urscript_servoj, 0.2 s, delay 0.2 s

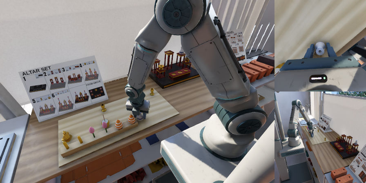R joints -65 30 -27 131 5 20 76, 374 218 37, 15 -13 -98, -64 -77 0, 42. Torso joints 435. Base. Camera -99 413 587, 74 -30 -60, -41 -91 -6
servoj([-1.1287, 0.5228, -0.4692, 2.2826, 0.0856, 0.3551, 1.3339])
rq_move(157)
set_torso([0.435])
set_base([0.000, 0.000, 0.0000])

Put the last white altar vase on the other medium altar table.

rq_move(182)
set_base([0.000, 0.000, 0.0001])
